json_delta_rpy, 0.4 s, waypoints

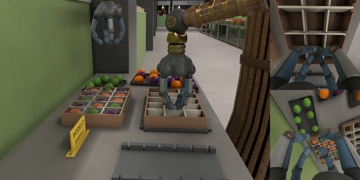R 666 -248 1079, 0 0 -100, 0 100 0, 56, tips 0 -38 179, 38 0 179, 0 38 179, -38 0 179. L 517 190 893, 1 1 -100, -91 -41 -1, 20, tips 0 20 179, 20 0 179, 0 -20 179, -20 0 178. Camera 891 965 1195, -27 -92 -28, -96 28 0

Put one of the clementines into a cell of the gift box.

{"right": {"position": {"x": 0.0, "y": 0.3, "z": 0.1}, "rotation": {"roll": 0.0, "pitch": -0.1, "yaw": 0.0}, "thumb": {"thumb_x": 0.0, "thumb_y": 0.5, "thumb_z": -0.1}, "index": {"index_x": 0.4, "index_y": 0.0, "index_z": 0.1}, "middle": {"middle_x": 0.0, "middle_y": 0.4, "middle_z": 0.1}, "ring": {"ring_x": -0.4, "ring_y": 0.0, "ring_z": 0.1}}, "left": {"position": {"x": -22.1, "y": -42.9, "z": 30.2}, "grip": 0.13, "thumb": {"thumb_x": 0.0, "thumb_y": 3.3, "thumb_z": 0.0}, "index": {"index_x": 2.8, "index_y": 0.0, "index_z": 0.0}, "middle": {"middle_x": 0.0, "middle_y": -3.3, "middle_z": 0.0}, "ring": {"ring_x": -2.8, "ring_y": 0.0, "ring_z": 0.0}}}
